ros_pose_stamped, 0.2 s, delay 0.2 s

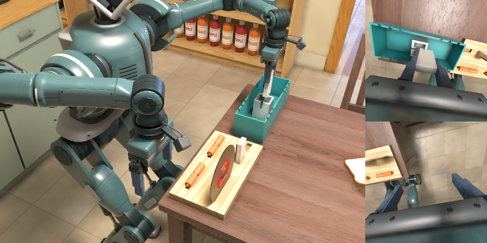R 388 -357 298, 0 0 -100, 0 -100 0, 110. L 460 298 202, 0 -1 -100, -3 -100 1, 39. Base. Camera 728 -871 929, -36 69 -62, 89 46 -1
right_pose: {position: {x: 0.3884, y: -0.3572, z: 0.2983}, orientation: {x: -1.000, y: 0.000, z: 0.000, w: 0.000}}
right_gripper: {position: 0.1100}
left_pose: {position: {x: 0.4601, y: 0.2981, z: 0.2018}, orientation: {x: 1.000, y: -0.016, z: 0.002, w: 0.004}}
left_gripper: {position: 0.0392}
base: {forward: 0.0000, left: 0.0000, turn_left: 0.000}

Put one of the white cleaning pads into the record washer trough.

right_pose: {position: {x: 0.3885, y: -0.3574, z: 0.2982}, orientation: {x: -1.000, y: 0.000, z: 0.000, w: 0.000}}
left_pose: {position: {x: 0.4601, y: 0.3159, z: 0.1860}, orientation: {x: 1.000, y: -0.016, z: 0.002, w: 0.002}}
left_gripper: {position: 0.0325}
